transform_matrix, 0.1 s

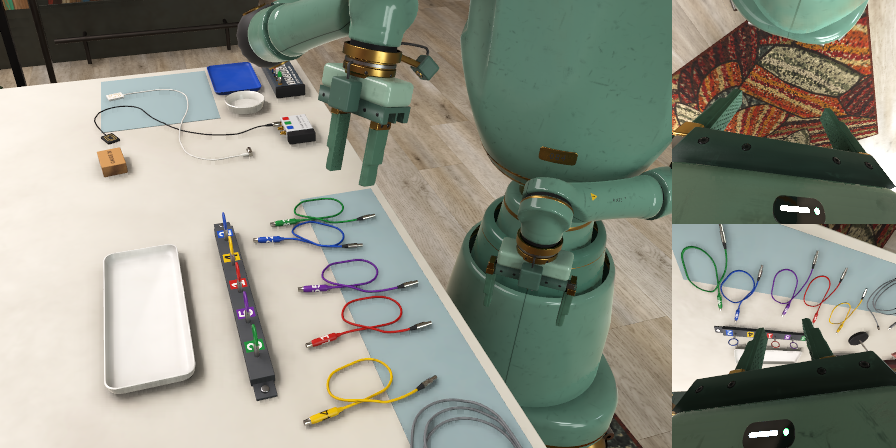R 497 -230 957, 28 -6 -96, 41 91 6, 50. L 284 5 622, 0 0 -100, 0 100 0, 110. Camera 1157 27 1379, -75 -32 -58, -39 92 0
right matrix: -0.870 0.405 0.279 0.497 0.406 0.912 -0.058 -0.230 -0.278 0.063 -0.958 0.957; gripper: 0.050
left matrix: -1.000 -0.001 -0.002 0.284 -0.001 1.000 0.001 0.005 0.002 0.001 -1.000 0.622; gripper: 0.110

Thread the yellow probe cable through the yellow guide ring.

right matrix: -0.871 0.406 0.276 0.498 0.407 0.912 -0.057 -0.230 -0.275 0.062 -0.959 0.956
left matrix: -1.000 -0.001 -0.005 0.284 -0.001 1.000 -0.001 0.005 0.005 -0.001 -1.000 0.600
